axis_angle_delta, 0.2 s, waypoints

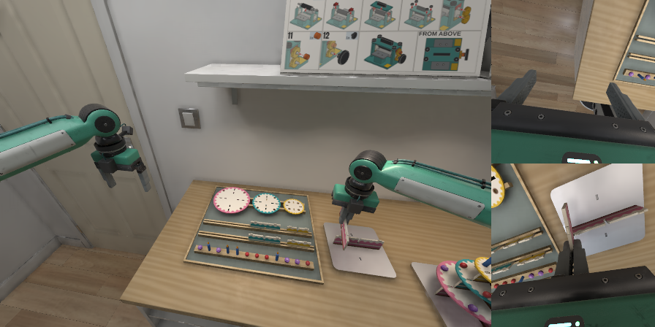R 589 -236 127, 0 0 -100, -17 -98 0, 3. L 528 438 236, 0 0 -100, 0 -100 0, 110. Base. Camera 143 15 612, 82 13 -55, 15 -99 0

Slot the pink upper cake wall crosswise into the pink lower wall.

right position: 0.6 -5.2 -1.2; rotation: 0.00 0.01 1.00 8.0; gripper: 0.0
left position: 0.0 0.0 0.0; rotation: 0.70 -0.72 -0.04 0.1
base: 0.0 0.0 0.0
